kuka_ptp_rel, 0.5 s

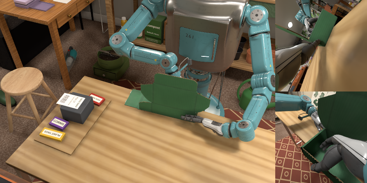R joints 72 27 -84 116 44 -61 82, 416 48 756, -34 39 -85, 92 34 -21, 68, tips 16 6 124, 21 89 126, 4 88 125. L joints 52 25 -31 57 104 -78 -114, 574 140 705, 25 -50 -83, 31 85 -42, 28, tips 56 -104 74, 27 -143 98, 4 -151 105. Torso joints 186. Base. Camera 1398 247 1728, -66 -32 -68, -42 91 -2

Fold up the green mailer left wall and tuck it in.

R: PTP_REL {A1 4.68, A2 -1.88, A3 -2.14, A4 -5.19, A5 13.72, A6 0.33, A7 -15.22}
R: GRIP(70.5)
R: SET_thumb({thumb_x -0.1, thumb_y -2.2, thumb_z -0.1})
R: SET_index({index_x 0.0, index_y 1.0, index_z 0.0})
R: SET_middle({middle_x 0.0, middle_y 1.3, middle_z 0.0})
L: PTP_REL {A1 -0.02, A2 0.02, A3 0.00, A4 0.06, A5 0.00, A6 0.01, A7 0.03}
L: GRIP(28.6)
L: SET_thumb({thumb_x 0.9, thumb_y 0.5, thumb_z 0.2})
L: SET_index({index_x 0.2, index_y -0.1, index_z -1.9})
